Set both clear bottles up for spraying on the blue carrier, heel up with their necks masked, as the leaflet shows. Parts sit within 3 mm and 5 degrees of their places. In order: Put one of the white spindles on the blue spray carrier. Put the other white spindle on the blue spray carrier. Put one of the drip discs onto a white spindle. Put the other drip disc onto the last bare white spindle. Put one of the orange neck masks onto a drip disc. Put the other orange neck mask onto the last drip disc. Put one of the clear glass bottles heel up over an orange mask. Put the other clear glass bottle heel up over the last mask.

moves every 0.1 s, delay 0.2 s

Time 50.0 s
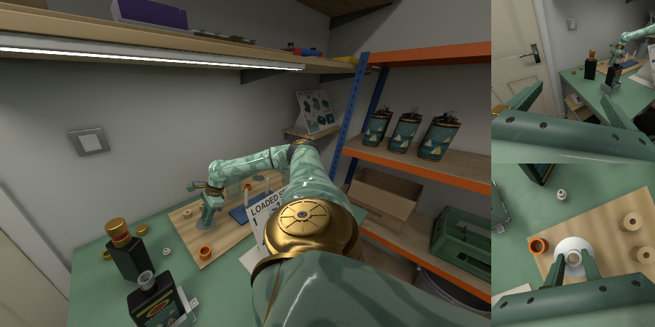C527 R459623368470594484451500587031e542549358 L400573203484521596596525511110e460599114 E429527

R465457489503514507500
R465457487503514508500
R466458487503514508500
R465458486503514509500
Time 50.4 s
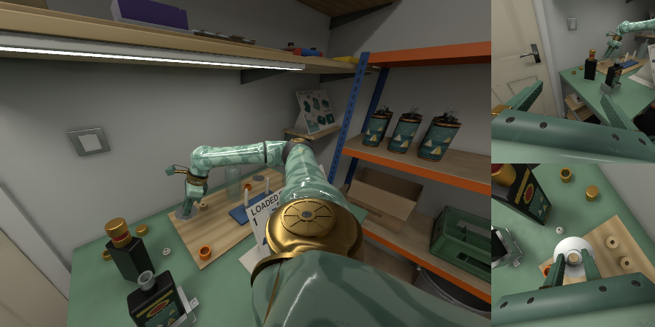C527 R444605364460592494470493595031e538548359 L400573203484521596596525511110e460599114 E429527

R464459484503513509500
R464460483502512509500e471496503
R463461482501511509500e468494502
R462463481501510509500
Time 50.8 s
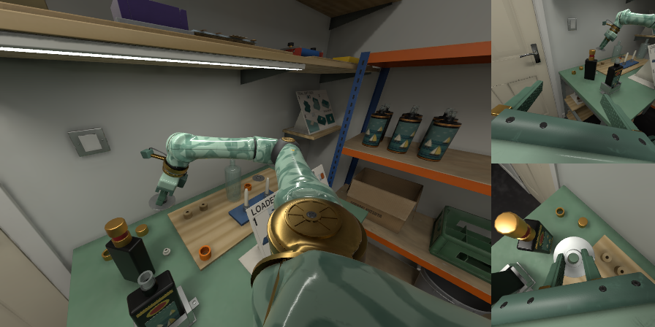C527 R428587358449586507491487599031e529548361 L400573203484521596596525511110e460599114 E429527

R462466480501509509500
R463468480500508510500
R466470481499507510500
R473476485500506509500
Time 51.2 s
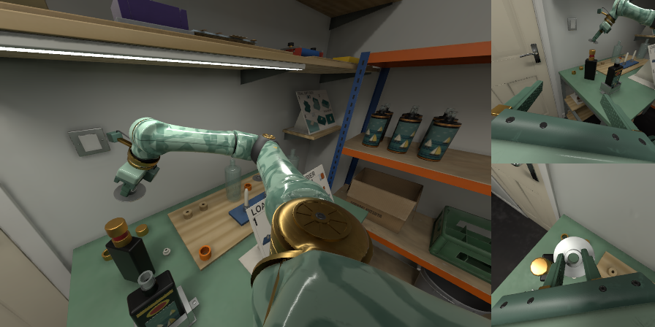C527 R411572350440578517508485599031e514546361 L400573203484521596596525511110e460599114 E429527

R481482490500505508500
R490490496500504505500
hold
hold
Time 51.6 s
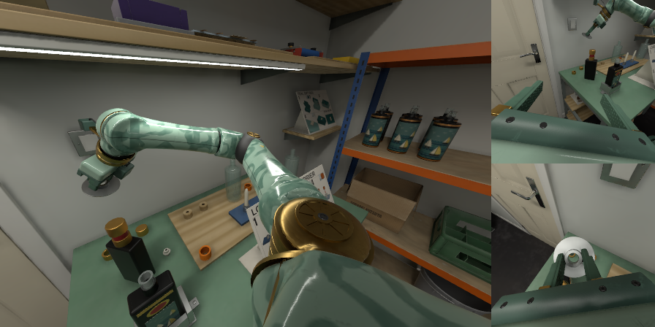C527 R401563344433570522518487598031e502544359 L400573203484521596596525511110e460599114 E429527

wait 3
B498500502
B491501506
B482503512
B473505519
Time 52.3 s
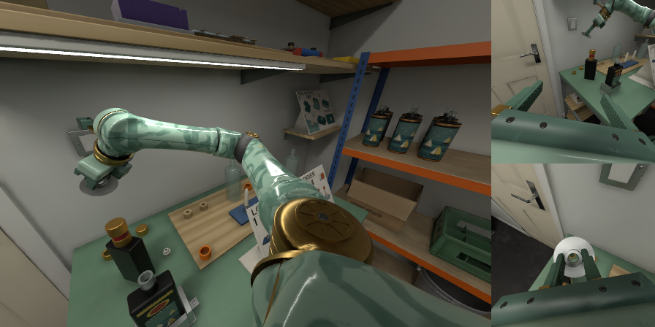C527 R400563344432570523519487597031e502544359 L400573203484521596596525511110e460599114 E429527

B464507526
B457508531
B449508536
B443509540
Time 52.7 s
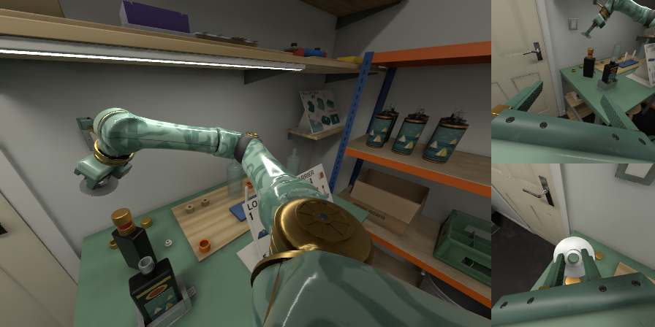C527 R400563345432570522519487597031e502544359 L401573203484521596596525511110e460599114 E429527

B437510545
B435510546
B432510548
B431510549
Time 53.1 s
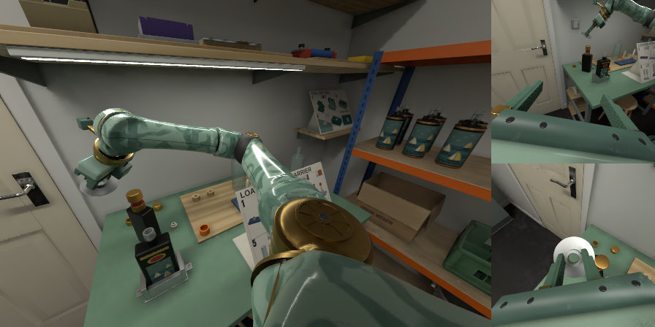C527 R400562345432570523519487597031e501544359 L400573203484521596596525511110e460599114 E429527

B432510548
B434510546
B438510544
B443510541
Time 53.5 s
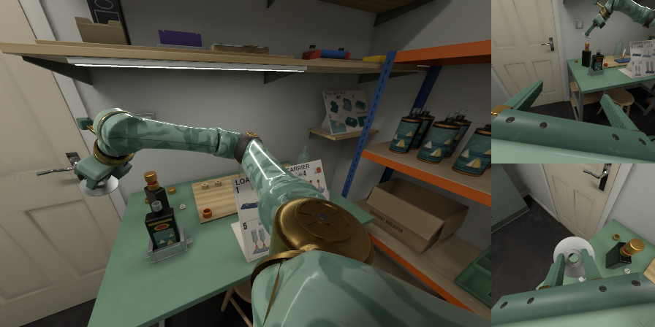C527 R400562345432570523519487597031e501544359 L400573203484521596596525511110e460599114 E429527

B448509537
R500500500 B455507531
B463506526
B472505520
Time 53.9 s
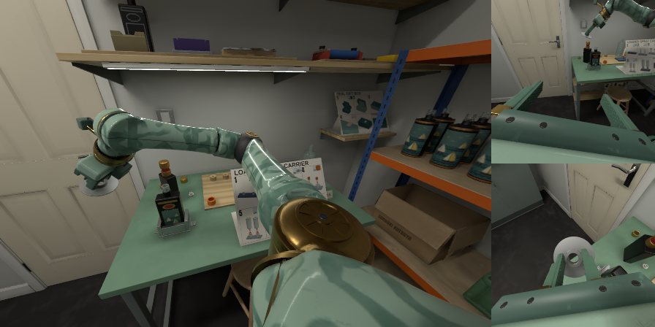C527 R400562345432570523519487597031e501544359 L400573203484521596596525511110e460599115 E429527

B482503513
B491502507
B497499502
B498494499
